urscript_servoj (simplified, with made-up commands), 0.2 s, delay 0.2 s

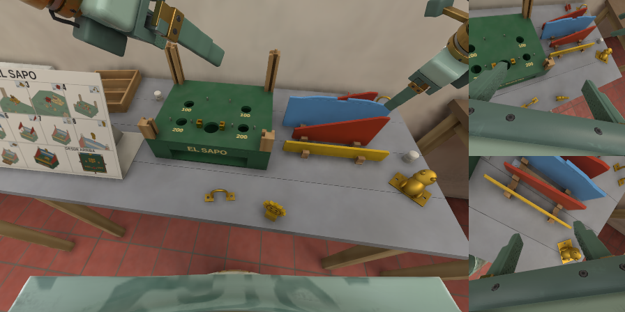R joints 80 69 -57 113 -144 119 -39, 470 -373 314, 35 -5 -93, 56 -79 26, 75. L joints 93 41 -50 132 115 -103 -94, 393 71 446, 51 -53 -68, -64 -76 12, 110. Torso joints 407. Base. Head 0 54. Camera 116 0 571, 58 0 -81, 0 -100 0
right: servoj([1.3913, 1.2074, -0.9881, 1.9762, -2.5061, 2.0778, -0.6727])
right: rq_move(81)
left: servoj([1.6221, 0.7172, -0.8778, 2.3075, 2.0051, -1.8038, -1.6465])
left: rq_move(0)
set_torso([0.407])
set_base([0.000, 0.000, 0.0000])
set_head([0.0017, 0.9494])

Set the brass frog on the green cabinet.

right: servoj([1.1767, 1.3192, -0.9109, 1.8392, -2.3516, 1.9541, -0.3709])
set_head([0.0006, 0.9491])
